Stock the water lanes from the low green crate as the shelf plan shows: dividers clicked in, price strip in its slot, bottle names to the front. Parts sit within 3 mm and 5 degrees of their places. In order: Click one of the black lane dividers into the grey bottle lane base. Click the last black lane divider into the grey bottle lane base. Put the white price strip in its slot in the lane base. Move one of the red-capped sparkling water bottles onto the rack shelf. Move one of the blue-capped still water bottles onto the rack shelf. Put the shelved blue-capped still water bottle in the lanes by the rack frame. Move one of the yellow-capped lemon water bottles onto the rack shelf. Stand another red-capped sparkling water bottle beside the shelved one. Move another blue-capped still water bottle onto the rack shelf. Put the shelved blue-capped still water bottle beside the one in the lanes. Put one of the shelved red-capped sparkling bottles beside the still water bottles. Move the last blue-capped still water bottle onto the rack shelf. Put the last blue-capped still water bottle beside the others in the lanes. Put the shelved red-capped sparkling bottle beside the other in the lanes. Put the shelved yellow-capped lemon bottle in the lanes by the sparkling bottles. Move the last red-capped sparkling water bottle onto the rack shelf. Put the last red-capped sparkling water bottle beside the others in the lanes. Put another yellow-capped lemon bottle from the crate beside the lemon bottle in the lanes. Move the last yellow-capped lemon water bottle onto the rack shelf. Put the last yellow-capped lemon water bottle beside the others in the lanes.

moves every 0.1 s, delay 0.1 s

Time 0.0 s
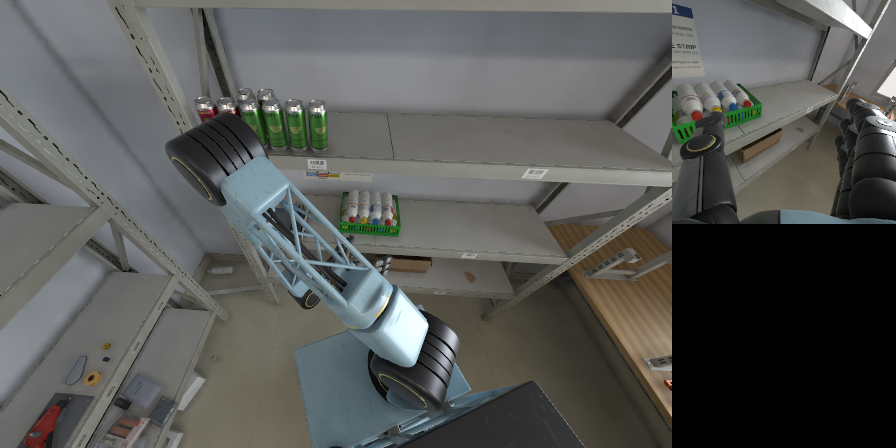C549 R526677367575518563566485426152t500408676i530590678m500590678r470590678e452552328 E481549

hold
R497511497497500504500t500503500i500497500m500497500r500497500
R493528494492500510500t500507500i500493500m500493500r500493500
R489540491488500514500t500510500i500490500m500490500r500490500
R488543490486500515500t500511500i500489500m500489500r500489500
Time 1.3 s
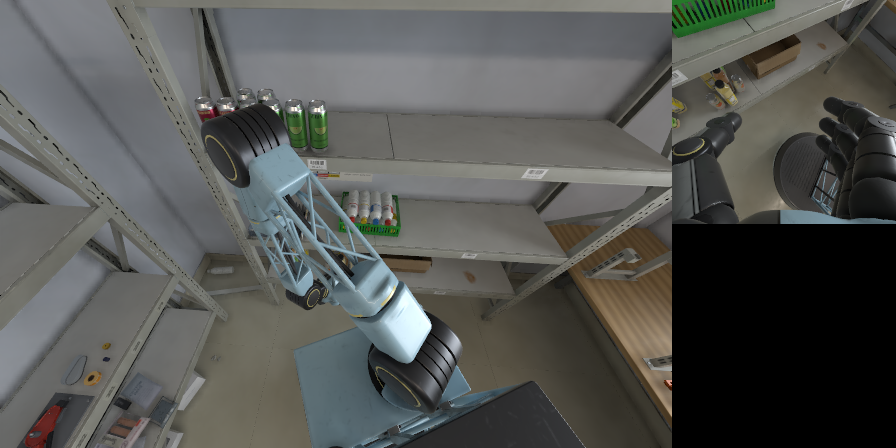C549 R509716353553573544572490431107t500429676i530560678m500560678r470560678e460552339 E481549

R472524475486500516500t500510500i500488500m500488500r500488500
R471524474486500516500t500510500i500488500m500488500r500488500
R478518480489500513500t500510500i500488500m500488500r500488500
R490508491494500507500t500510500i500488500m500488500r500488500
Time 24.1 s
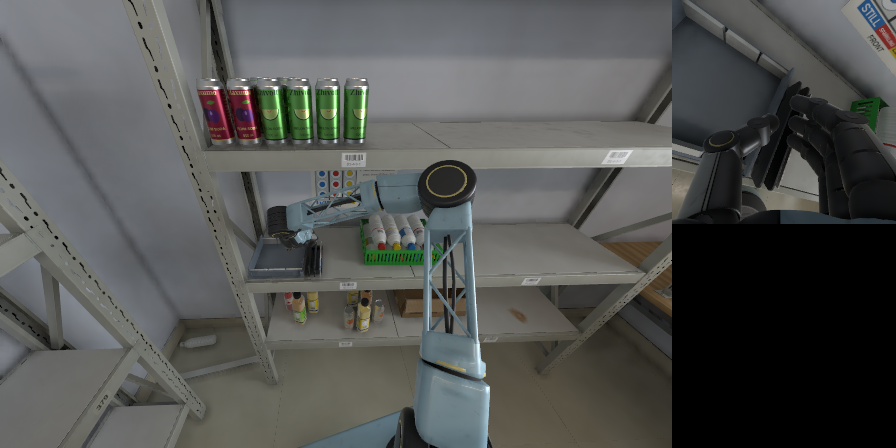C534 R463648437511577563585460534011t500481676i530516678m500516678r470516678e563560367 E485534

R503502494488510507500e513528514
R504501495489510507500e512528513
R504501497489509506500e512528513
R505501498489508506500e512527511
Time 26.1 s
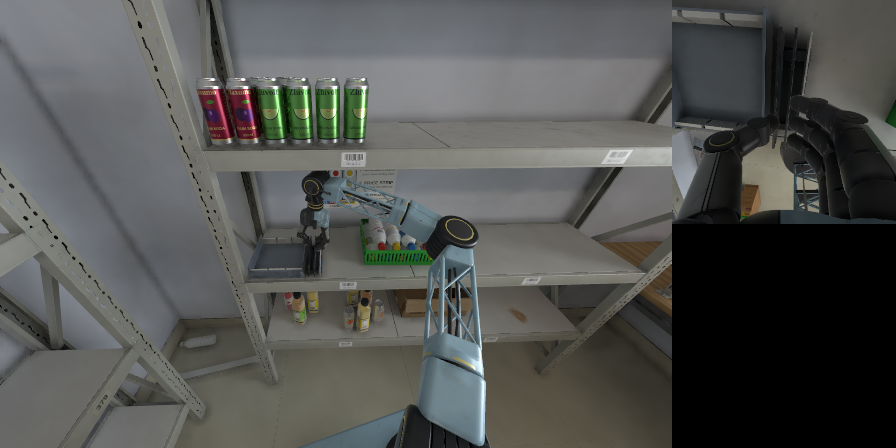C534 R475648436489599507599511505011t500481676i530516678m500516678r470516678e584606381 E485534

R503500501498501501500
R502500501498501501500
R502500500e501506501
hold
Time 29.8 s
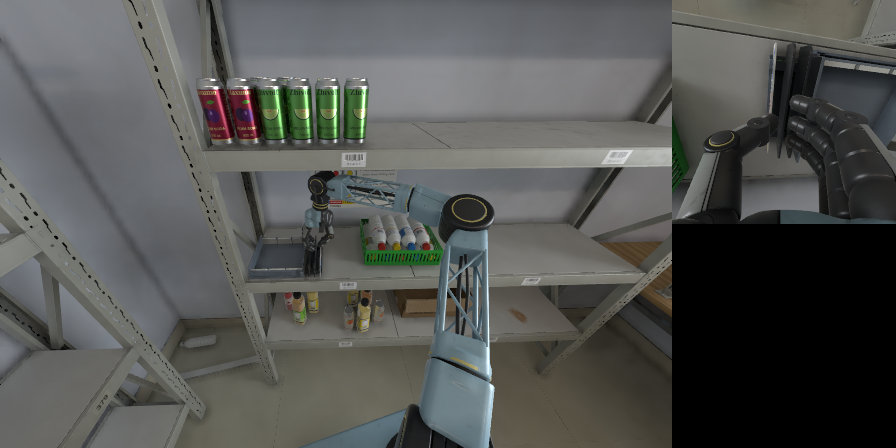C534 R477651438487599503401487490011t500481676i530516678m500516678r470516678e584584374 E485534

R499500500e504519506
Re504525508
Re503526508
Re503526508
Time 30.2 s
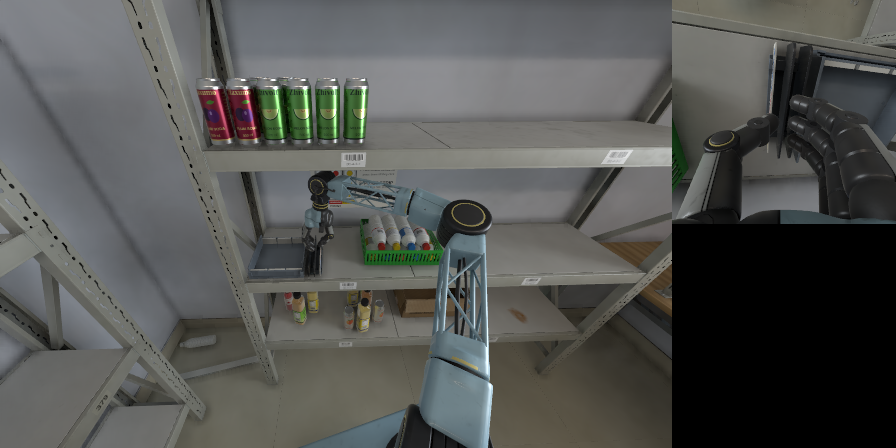C534 R477651438486599503401486490011t500481676i530516678m500516678r470516678e585590376 E485534

Re501526508
Re501526507
R499501499e498527508
Re498526507
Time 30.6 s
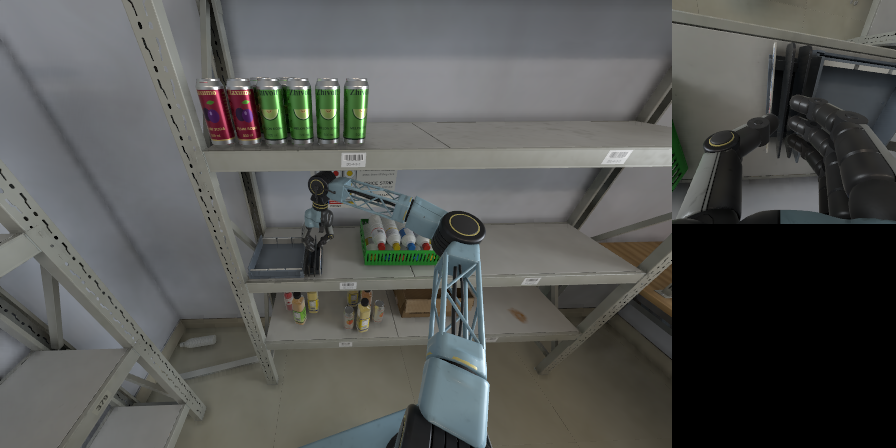C534 R477651438486599503401486490011t500481676i530516678m500516678r470516678e586601379 E485534

hold
Re499508502
hold
hold
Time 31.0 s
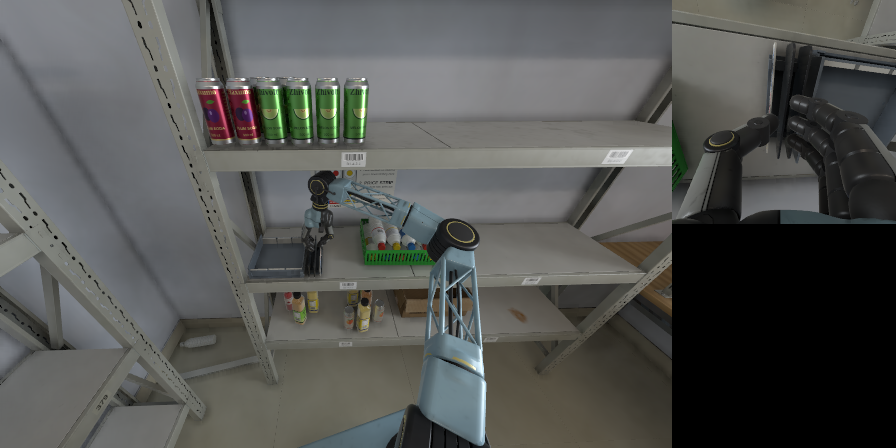C534 R477651438486599503401487490011t500481676i530516678m500516678r470516678e585608381 E485534

hold
hold
R499509505498503500500
R497518509496506500500
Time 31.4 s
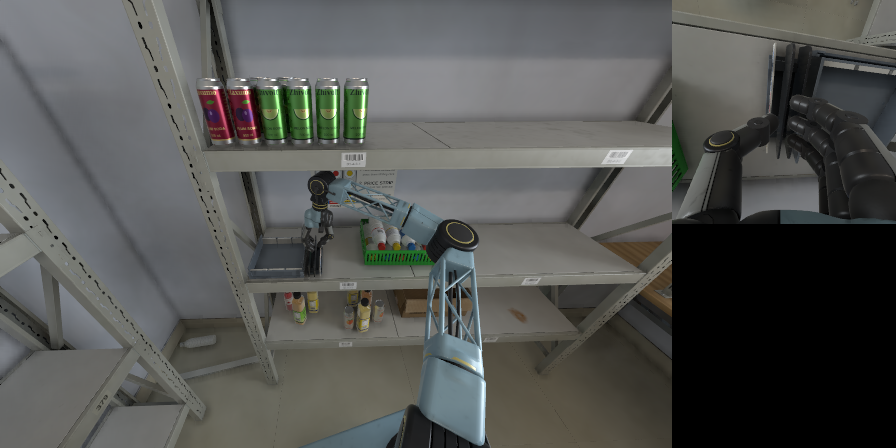C534 R477651438486599503401487490011t500481676i530516678m500516678r470516678e585608381 E485534

R498520507496505500500
R499515502
R502512499
R501512500
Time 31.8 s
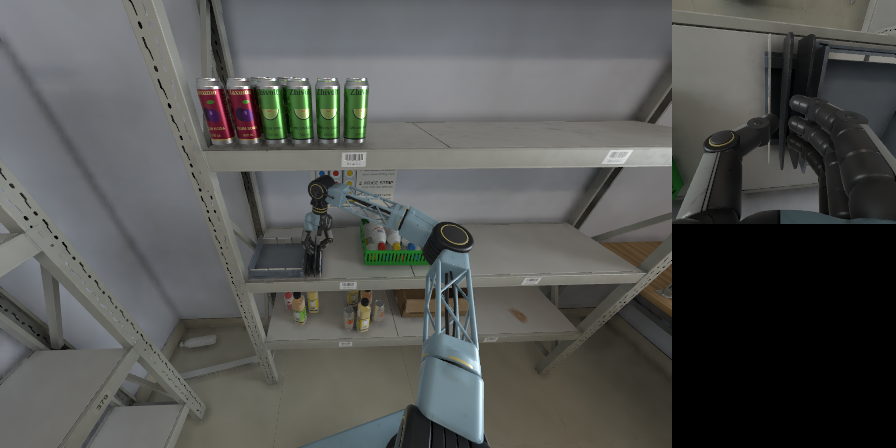C534 R477658441486599499401486496011t500481676i530516678m500516678r470516678e583612382 E485534

R501508500
R499506500r500502501
R498504500500500499500t500503500i500498501m500498501r500499501
R498504500t500505500i500496501m500497501r500497501
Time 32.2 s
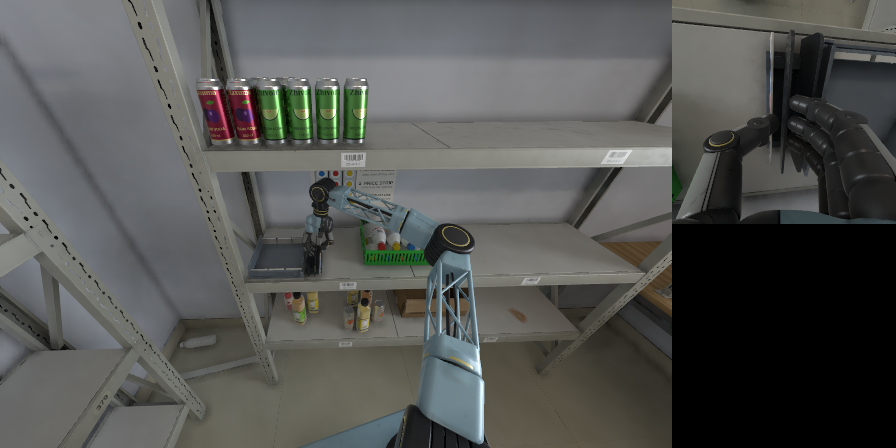C534 R477660441486599500401486496010t500481676i530515678m500515677r470514677e584613382 E485534

Rm500496501r500497501
Rt500505500i500499500m500501500r500502500
R500504500t500505500i500501500
Rt500505500
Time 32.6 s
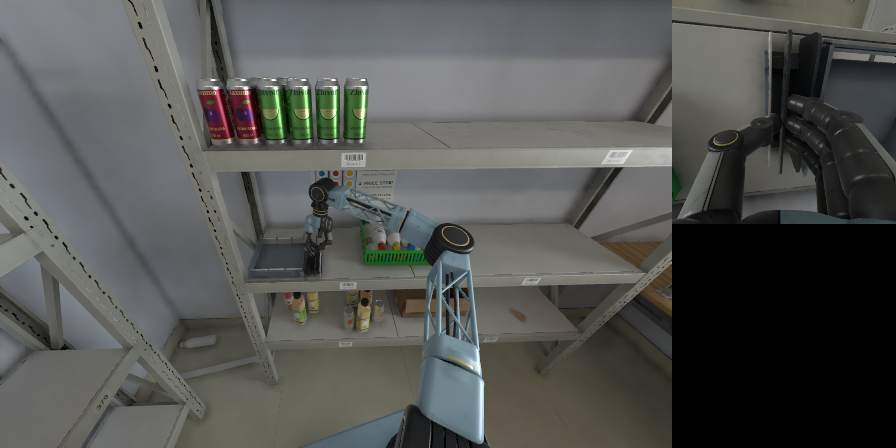C534 R477660441486599500401486496002t500486676i530512678m500512678r470511677e584613382 E485534

Rt500502499i500497499m500498500r500499500
Rt500506497i500493498m500494499r500495499
Rt500510494i500490496m500491497r500492498
Rt500512494i500491497
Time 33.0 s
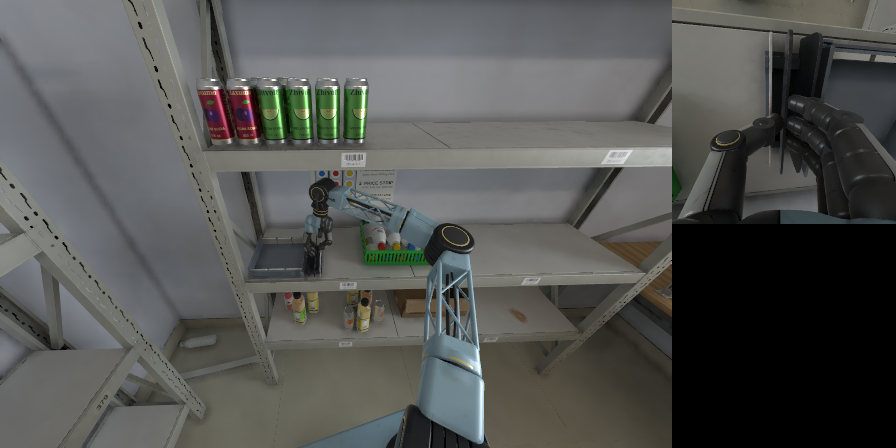C534 R477660441486599500401486496001t500488676i530512678m500512678r470512677e584613382 E485534

R499503500t500513494
R498502500
R497498500e495501502
R497491500e496498501
R497481500e494491501
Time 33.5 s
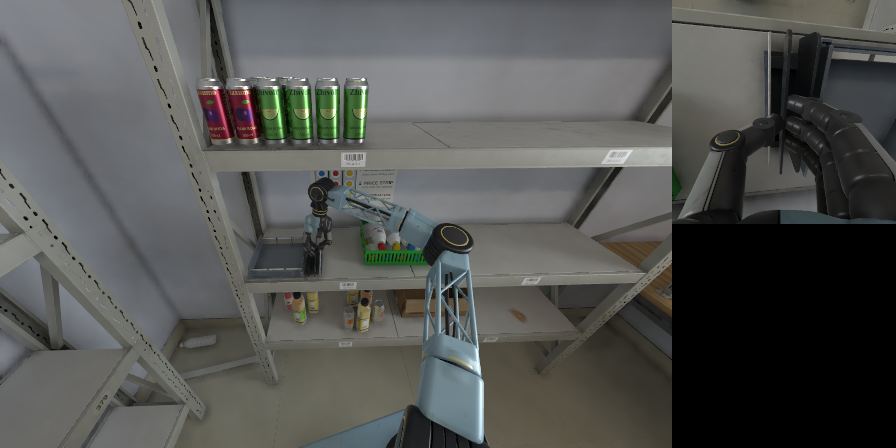C534 R476659441486599500401486496000t500488675i530511678m500510677r470510677e583613382 E485534

R498472500e495485499
R498467500e493482499
R499464500e493479498
R499469500e493483499
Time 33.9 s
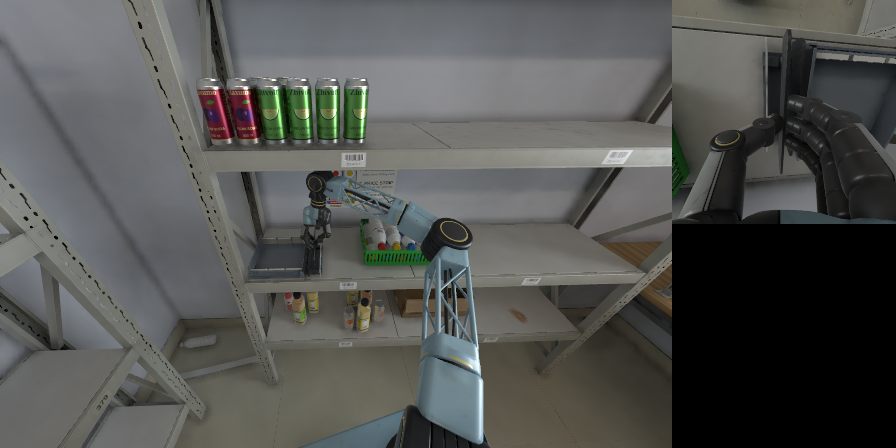C534 R476648441486599500401486496000t500488675i530510678m500511677r470511677e581608382 E485534

R499483500
hold
hold
hold
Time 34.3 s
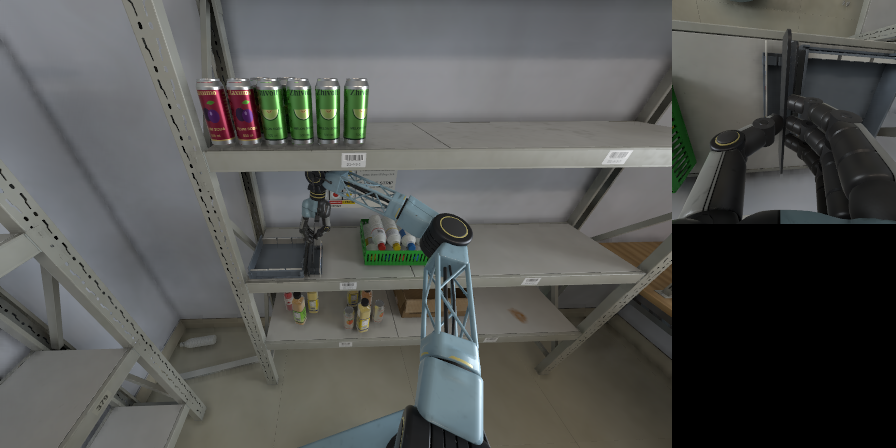C534 R475642441487599499401487496000t500488675i530510678m500511677r470511677e580604382 E485534

R481499501500500499500
R462499504500501498500
R450500504e452495512
R452500504501500498500e453497510
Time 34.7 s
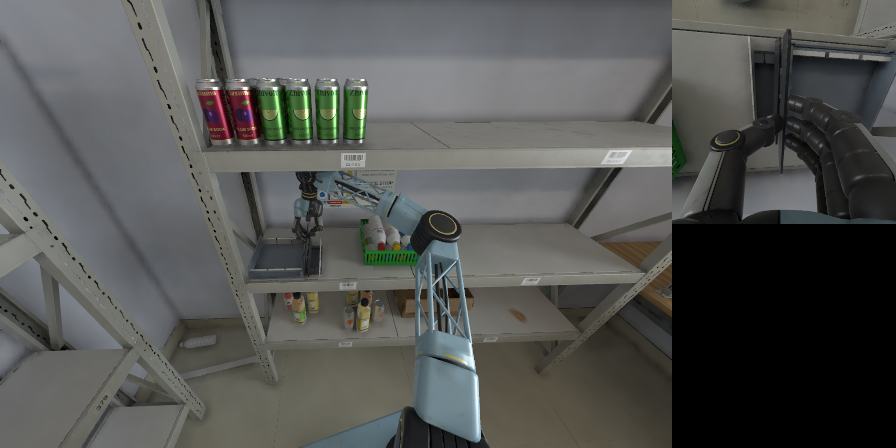C534 R466642442488599499401488497000t500488675i530510678m500511677r470511677e573602384 E485534

R455503503502500499500e457499508
R453507501503500499500e460500506
R453511499504500500500e463503505
R454512499504500500500
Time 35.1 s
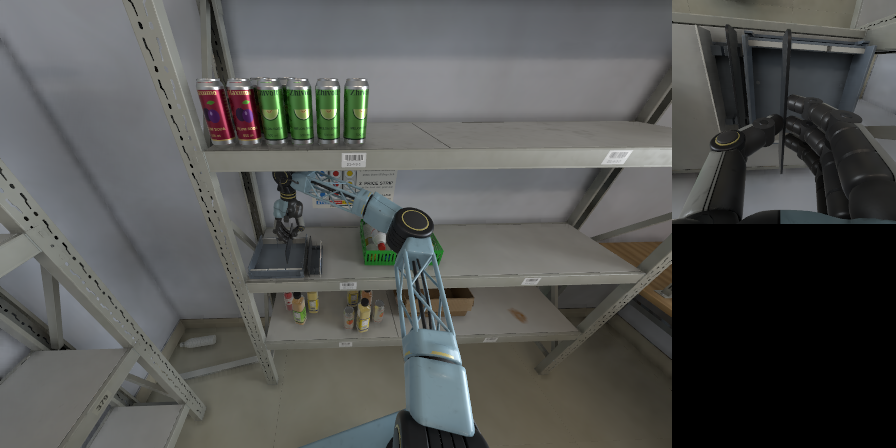C534 R446644443490600501401490497000t500488675i530510678m500511677r470511677e554602387 E485534

R455513499504500500500
R457512499
R473507499502500501500
R490502499
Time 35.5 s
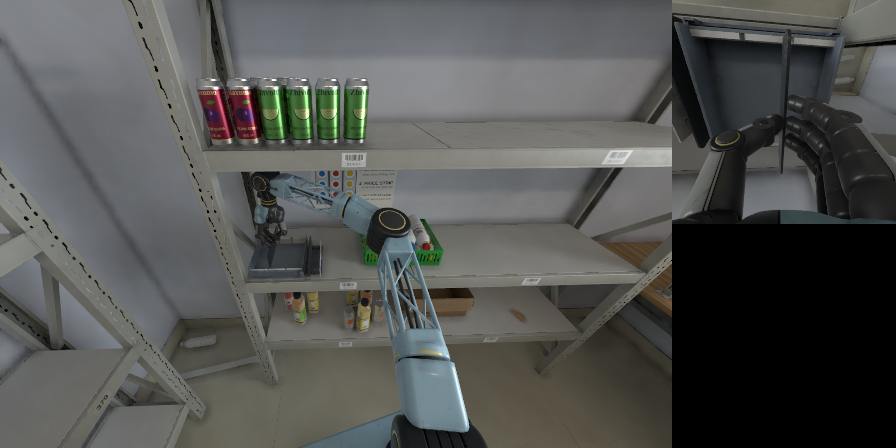C534 R428649442491599504400491496000t500488675i530510678m500511677r470511677e538603389 E485534

R501499500
hold
hold
R499501500
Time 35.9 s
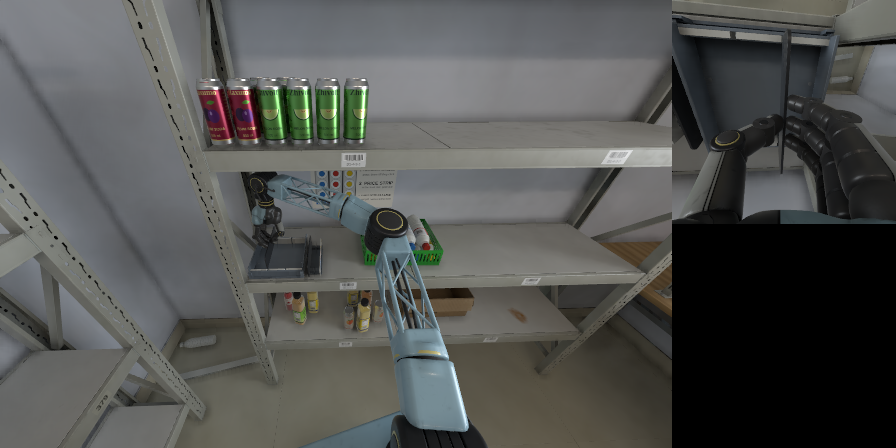C534 R427649442490599505401490496000t500488675i530510678m500511677r470511677e537603389 E485534

R500503501
R500505500501500500500
R501506500
R501505498500500500500
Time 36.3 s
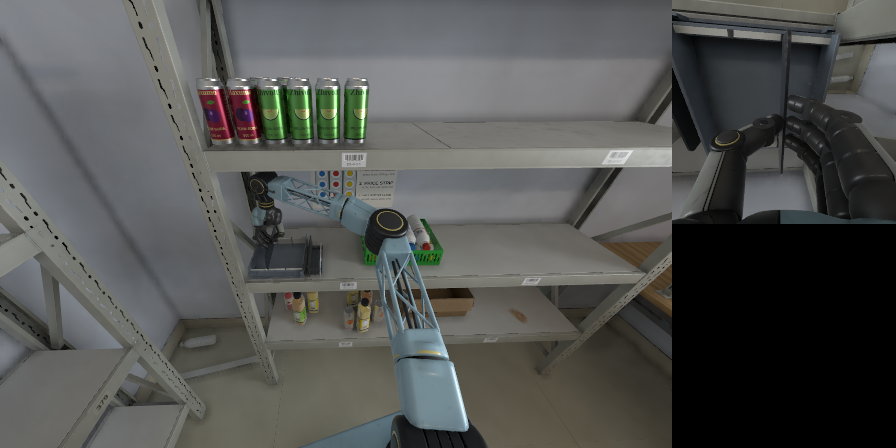C534 R427651443490599506401490496000t500488675i530510678m500511677r470511677e537603389 E485534

R500505497
R500504497498500500500
R501504499
R500505501497500500500
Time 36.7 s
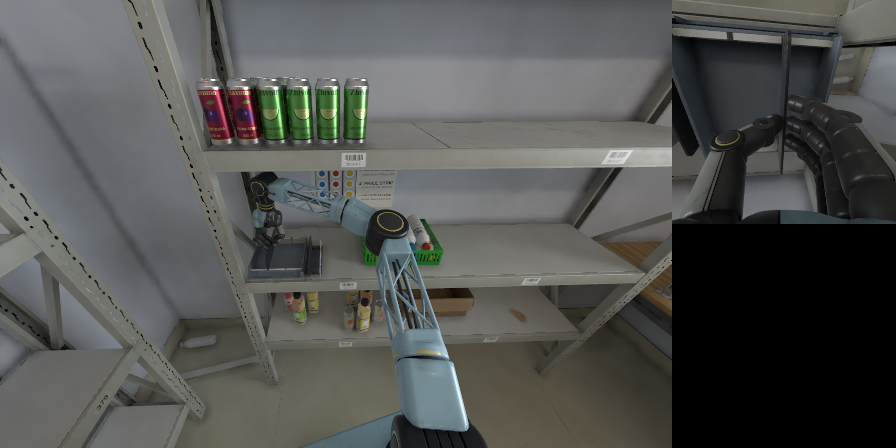C534 R427652442490599505401490496000t500488675i530511678m500511677r470511677e537604389 E485534

R500506501497500500500
R499508502497500500500
R500509502498500500500
R500508501498500500500e497509502
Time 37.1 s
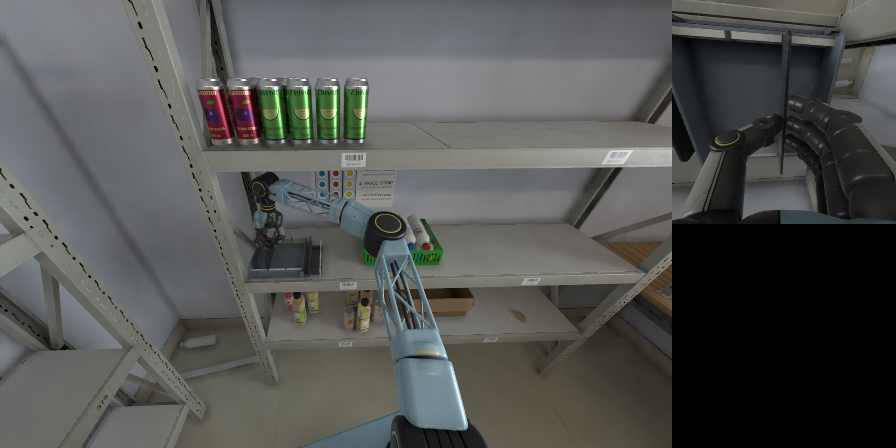C534 R427655443490599502401490497000t500488675i530510678m500511677r470511677e536606389 E485534

R500505501
R500503501
R500501500
hold
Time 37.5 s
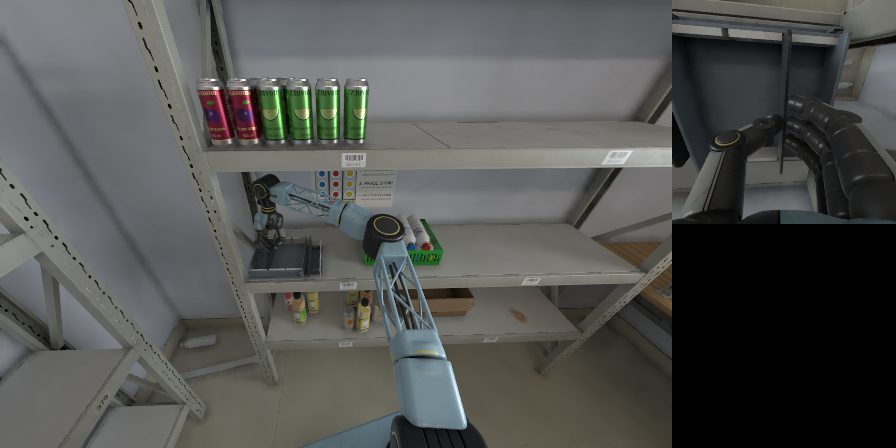C534 R427658443490599500401490497000t500488675i530511678m500511677r470511677e535609390 E485534

hold
R500505500
R501510500
R501514500
R501513500
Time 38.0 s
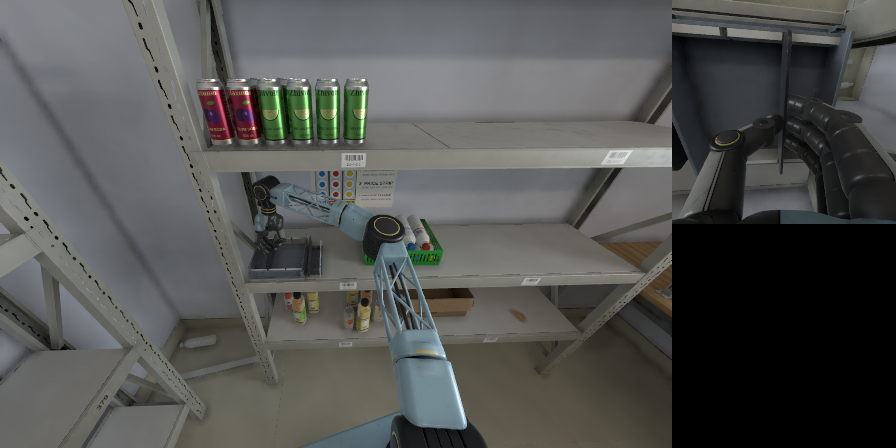C534 R427660443490599500401490497000t500488675i530510678m500511677r470511677e536610390 E485534

R500514500m500494498r500493497
Rr500494498
hold
hold
R499504500
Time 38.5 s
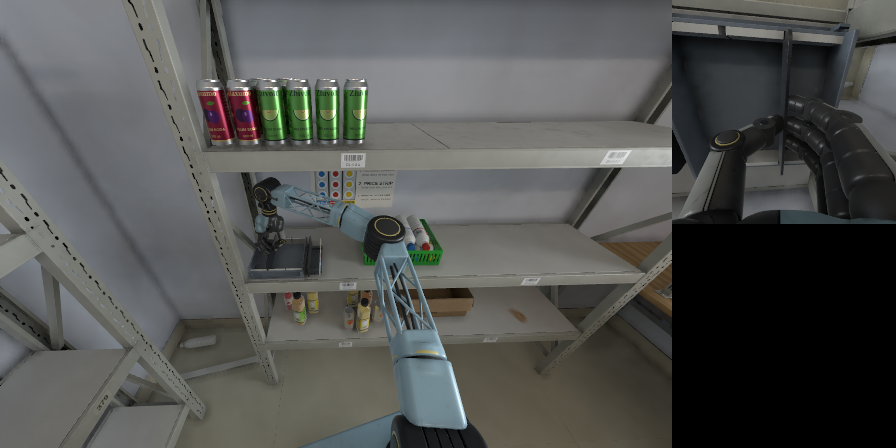C534 R427660444489599500401489497000t500489675i530511678m500511677r470511677e536610391 E485534

R499497500
R499496500
hold
hold
R500499500
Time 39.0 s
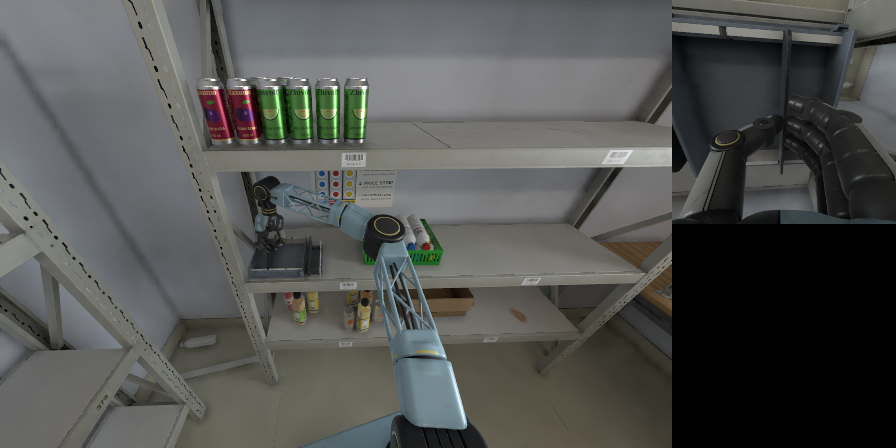C534 R428660443490599500401490497000t500488675i530511678m500511678r470511677e536609390 E485534

R500500500t500510496i500495498m500495499r500496499
Rt500503498i500498499m500498499r500499499
Rt500499500i500501500m500501500r500501500
hold
Rt500499500i500501500m500501500r500501500
R500501500t500499500i500501500m500501500r500501500
Rt500497500i500503500m500503500r500503500
Rt500496500i500504500m500504500r500503500
Rm500503500r500502500
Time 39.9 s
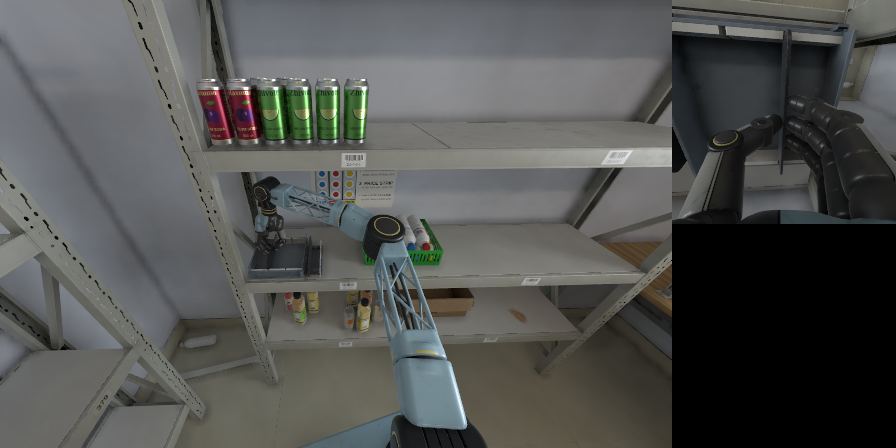C534 R427660443490599500401490497003t500486676i530512678m500513678r470513678e536610390 E485534

Rr500501500
R500497500t500498500r500501500
R501486500
R506476500m500501500
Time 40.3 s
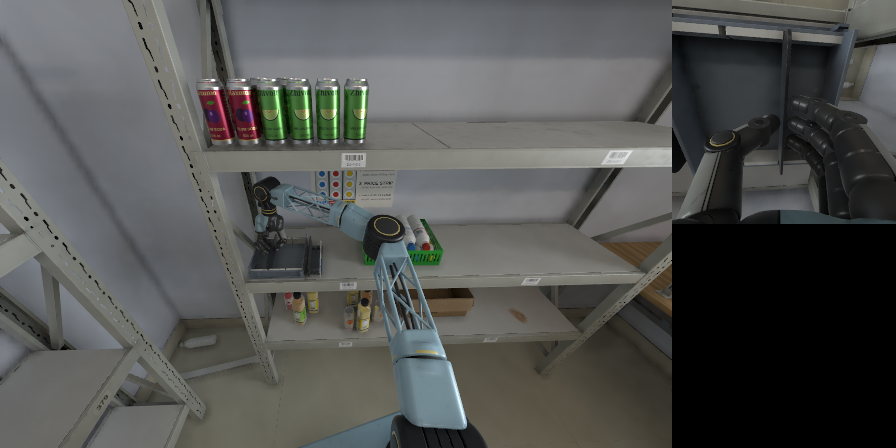C534 R427660443490599500401490497010t500482676i530516678m500516678r470515678e536610390 E485534

R522479498e521492498
R540490498r500501500e539499499
R551498498e550502498
R552499497e550501496
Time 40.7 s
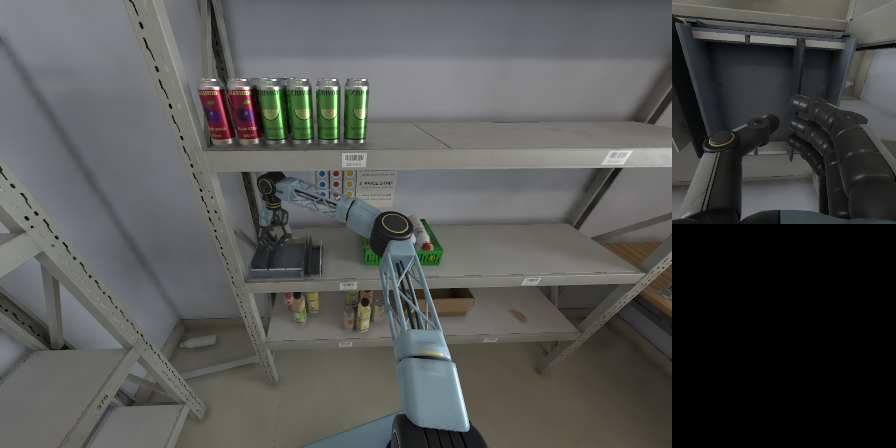C534 R436653443490599501401490497012t500482676i530516678m500517678r470516678e544606389 E485534

R550500496500499500500e549501494
R550500496e546502493
R552500497e546502491
R549500497e542502490
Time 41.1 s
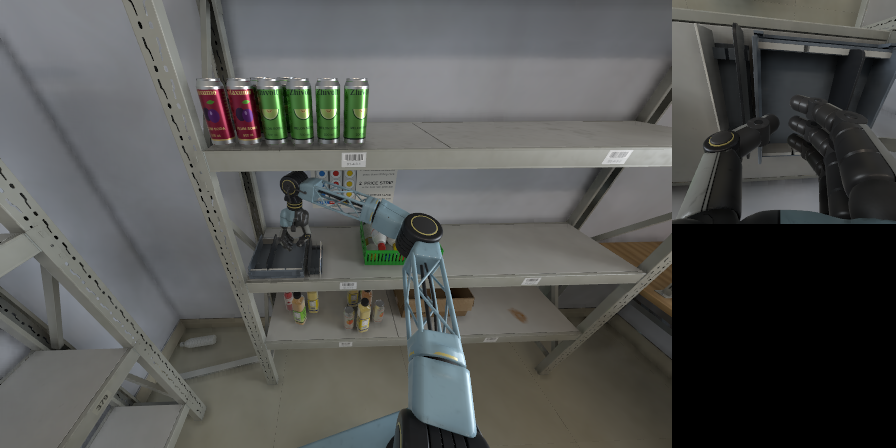C534 R456652441489599501401489496012t500482676i530516678m500517678r470517678e564607387 E485534

R532500499
R512500499
hold
hold
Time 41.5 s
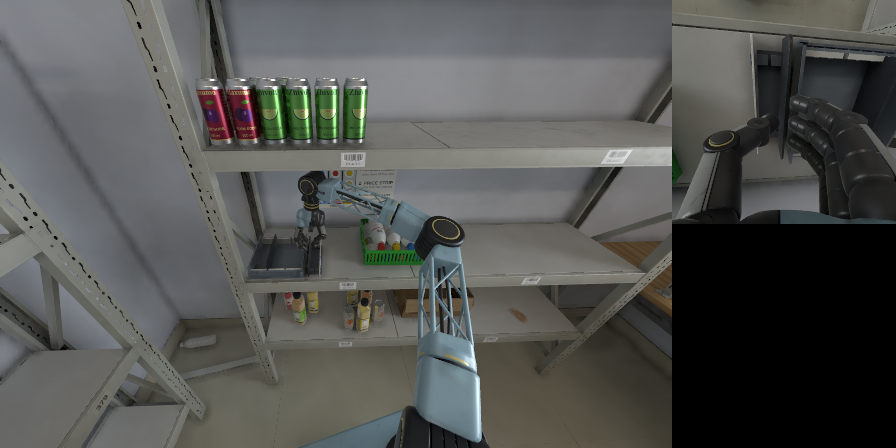C534 R470652440489599501401489496012t500482676i530516678m500517678r470517678e576607384 E485534

R500507500499500501500
R499514500499501503500
R500517500
R501514500
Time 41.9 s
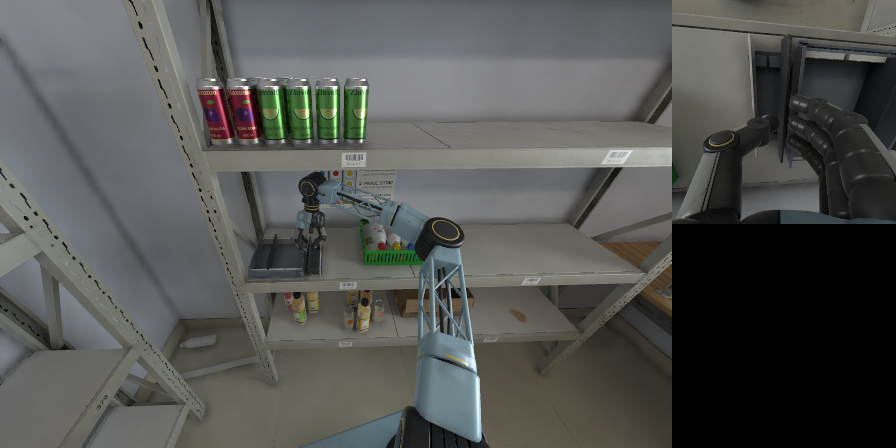C534 R470655440488599500401488497012t500482676i530516678m500517678r470517678e577609384 E485534

R502511500
R503510500
R503506500
Ri500501500r500501501
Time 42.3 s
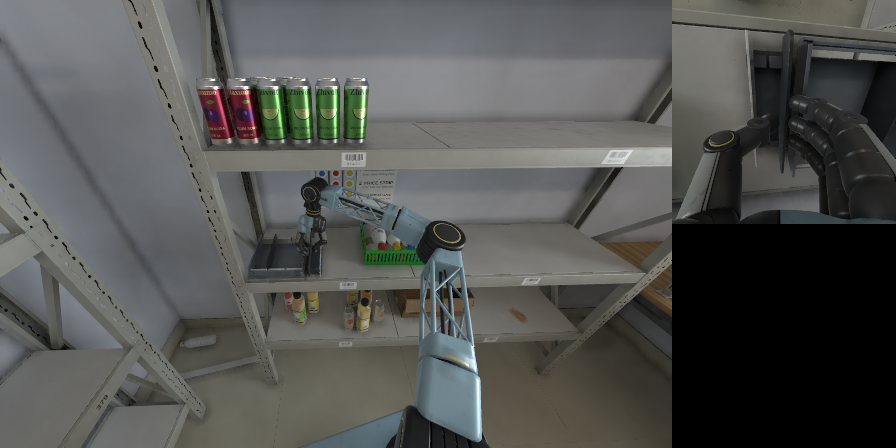C534 R471660440487599500401487497011t500482676i530516678m500516678r470516677e579612384 E485534

hold
R498502500500499500500t500501500i500499500m500500501r500500501
Rt500504500i500496500m500496500r500497500
Rr500497500
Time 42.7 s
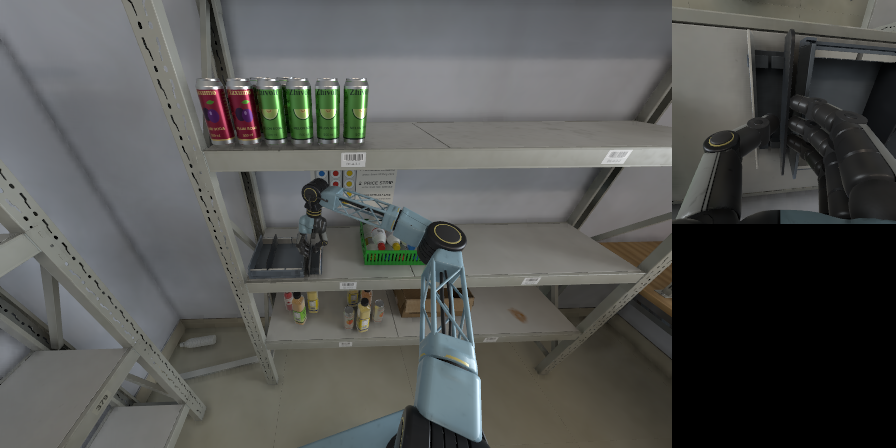C534 R471660440486599500401486496009t500482676i530515678m500515677r470514677e579612384 E485534

Rt500504500i500496500m500496500r500497500
R501500500t500504500i500496500m500496500r500497501
R501500500t500504500i500496500m500497501
Rt500499500i500501500m500501500r500497500
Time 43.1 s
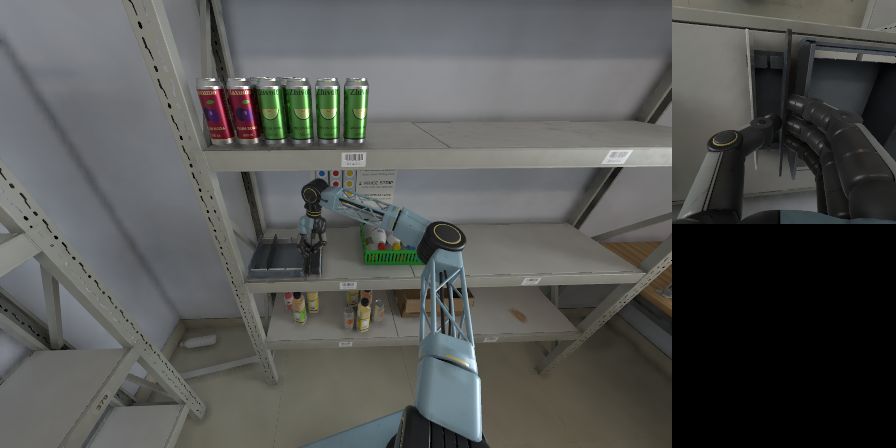C534 R471661440487599500401487496002t500486676i530511678m500511678r470511678e579612384 E485534

Rt500502499i500499499m500499499r500499499
Rt500508496i500496498m500496498r500497498
Rt500513494i500493497m500493497r500495497
Rt500514494i500492497m500493497r500494497
R499499500
R498496500t500512495r500494498
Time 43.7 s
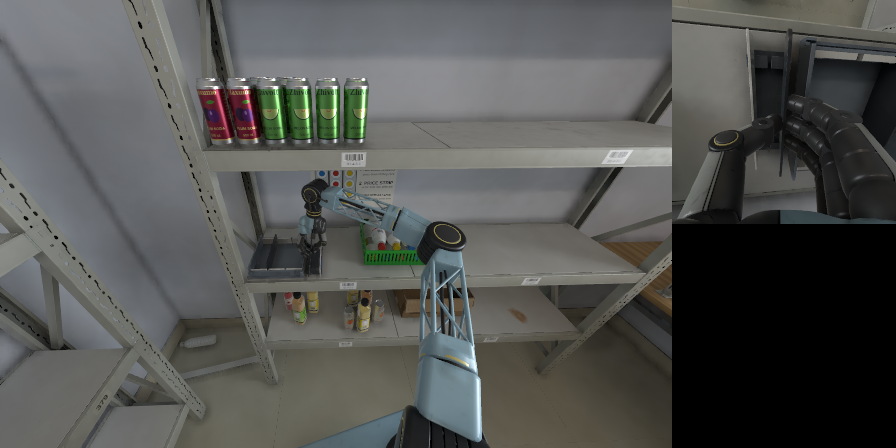C534 R471661440487599500401487496000t500488675i530510678m500510677r470510677e579612384 E485534

R498488500
R499478500e496492500
R499463500e494485499
R497456500
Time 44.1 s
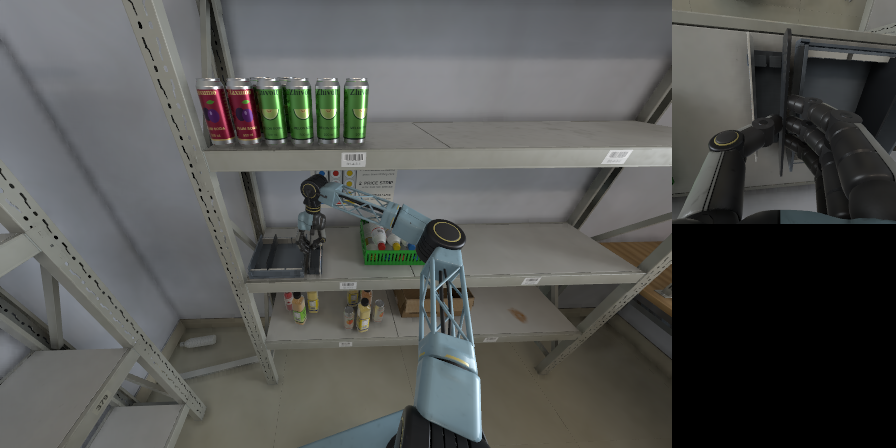C534 R470655440487599500401487496000t500488675i530510677m500510677r470510677e578610384 E485534

R497467500
hold
R500500500
hold
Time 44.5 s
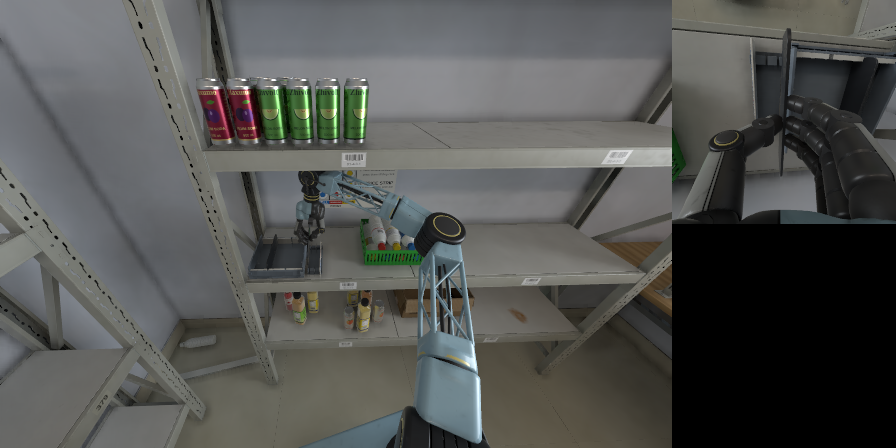C534 R469644440487599500401487496000t500488675i530510677m500510677r470510677e575604383 E485534

hold
hold
R484500503500501499500
R468501505500501498500
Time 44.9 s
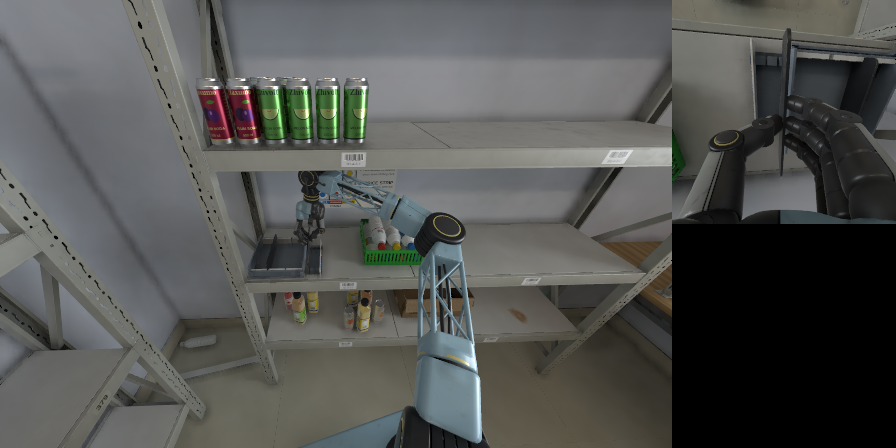C534 R469644440487599500401487496000t500488675i530510677m500510677r470510677e575604383 E485534

R457503506500500497500e456497510
R459506505502500497500e459500508
R462510504504500499500
R466514502506500500500
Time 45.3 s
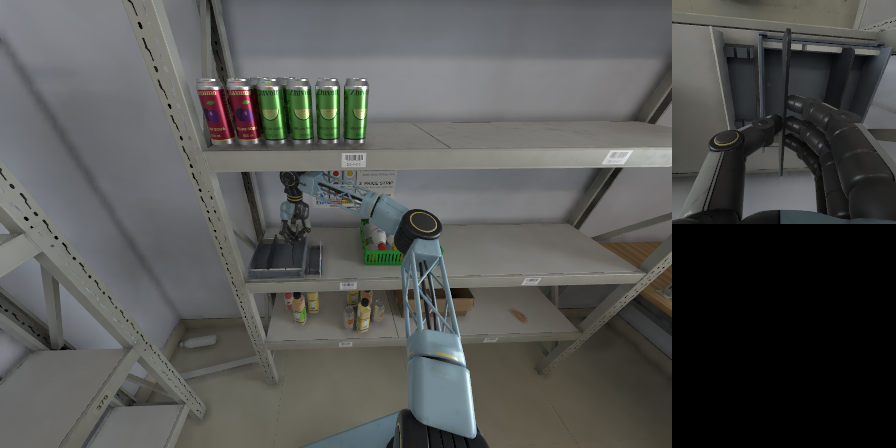C534 R453646443490600501401490497000t500488675i530510677m500510677r470510677e560603387 E485534

R478511500505500500500
hold
hold
R500499500
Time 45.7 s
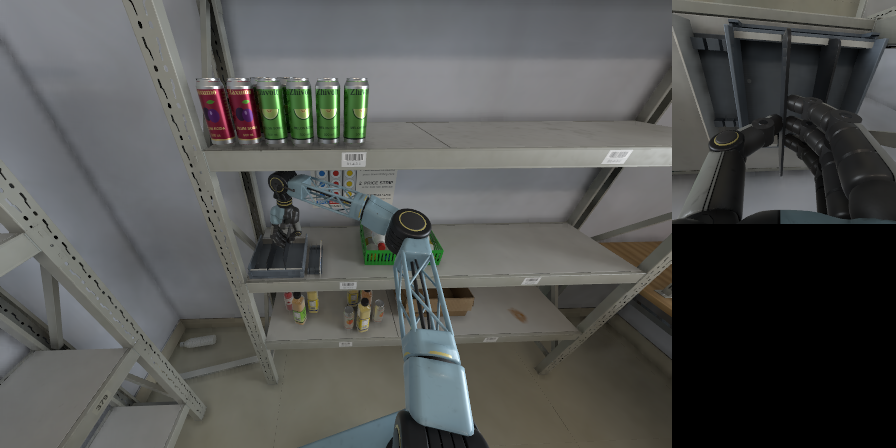C534 R445649443491599506400491496000t500488675i530510677m500510677r470510677e553603388 E485534

R499500500
R500502499
R502504500501500501500
R502506500
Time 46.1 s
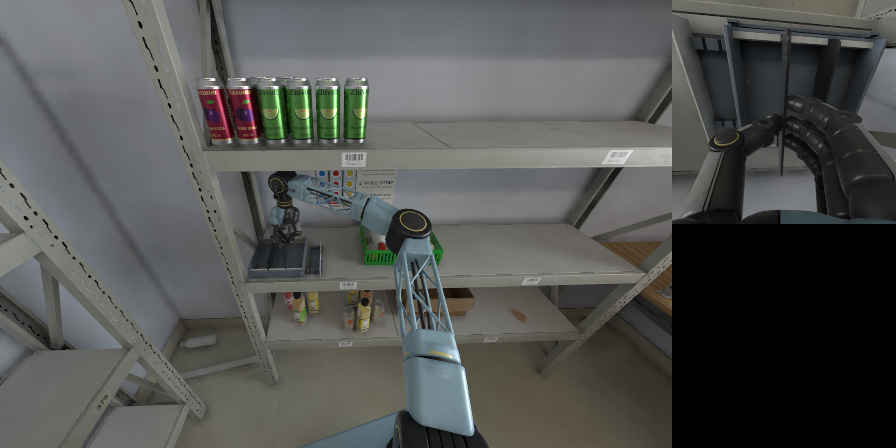C534 R445650443490599506401490496000t500488675i530510677m500510677r470510677e553603388 E485534

R501507499
R500506497
R500504497
R500503498499500500500
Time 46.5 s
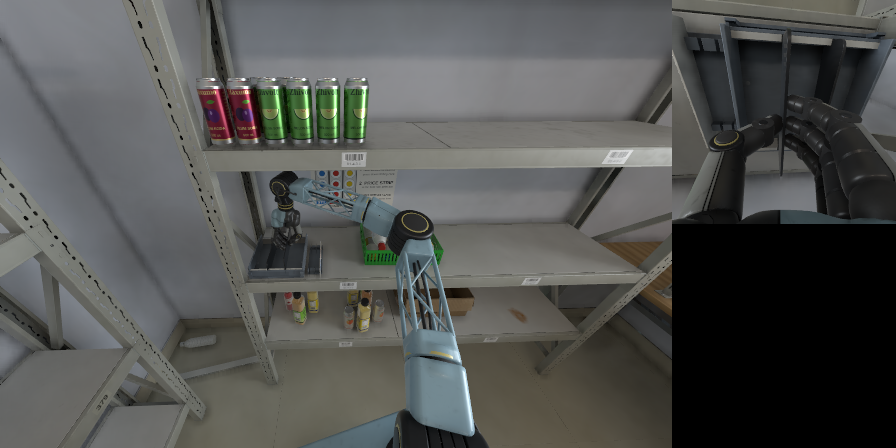C534 R446652443490599507401490496000t500488675i530510677m500510677r470510677e555604388 E485534

R500504500497500500500
R500505501497500500500
R500506501497500499500
R500508501497500499500
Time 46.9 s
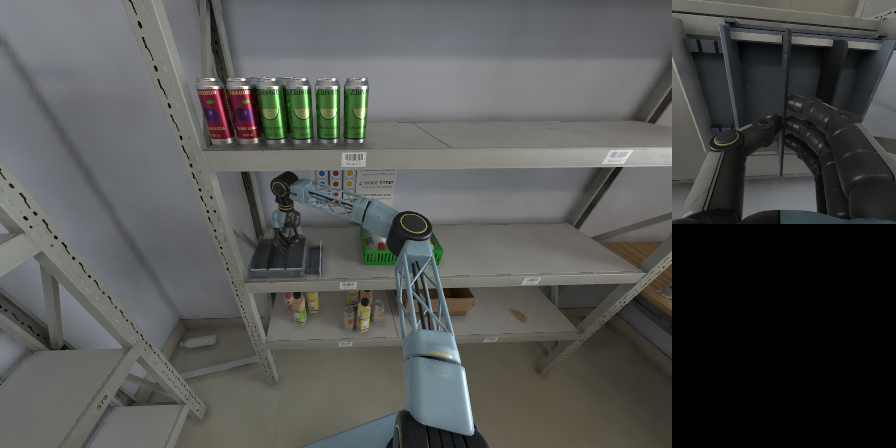C534 R446654443490599504401490497000t500488675i530510678m500510677r470510677e554606388 E485534

R499509502
R500508501498500500500
R500504501
R501502501
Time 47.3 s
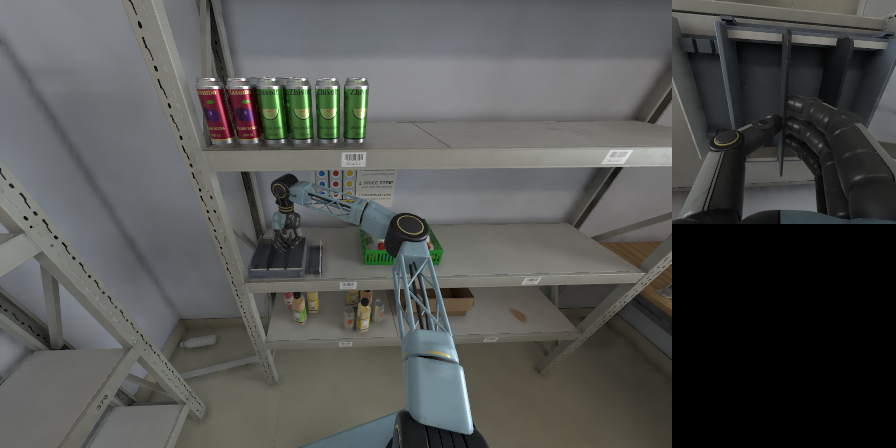C534 R445657443490600501401490497000t500488675i530510678m500510677r470510677e553608389 E485534

hold
R501500500
R500500500
R500501500e500504501
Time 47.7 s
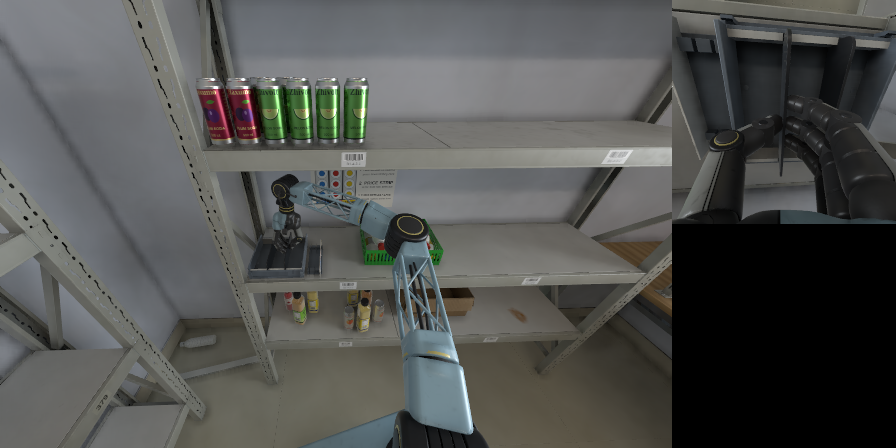C534 R446658444490600500401490497000t500488675i530510678m500510677r470510677e553608389 E485534

R500505500501500499500m500493497r500493497
R500511500
R499514500
R500514500
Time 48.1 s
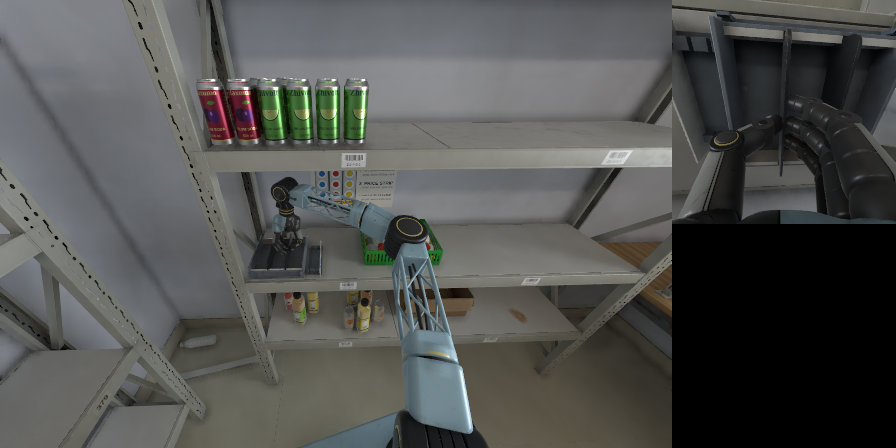C534 R445661444491600501400491497000t500488675i530510678m500510677r470510677e553610389 E485534

R500514500
R500512500500500499500
hold
hold
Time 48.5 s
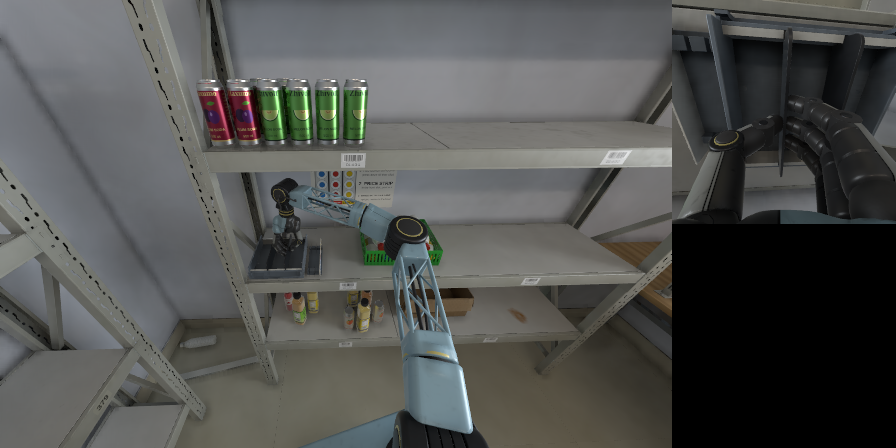C534 R445661444491600502400491497000t500488674i530510677m500510677r470510677e552610390 E485534

R500504500
R500497500
R500496500
Rm500494498r500494498
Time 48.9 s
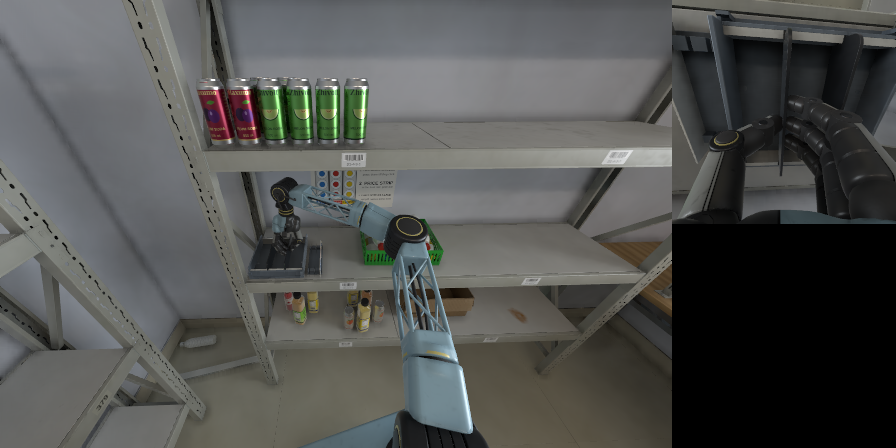C534 R445661443492600501400492497000t500488675i530510678m500510677r470510677e553609389 E485534

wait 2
R500499500
R500501500t500510496i500495498m500495498r500495498
Rt500503499i500498500m500498500r500498500
Rt500499500i500501500m500501500r500501500
hold
Rt500499500i500501500m500501500r500501500
Rt500499500i500501500m500501500r500501500
Rt500497500i500503500m500504500r500503500
Rt500496500i500503500r500503500
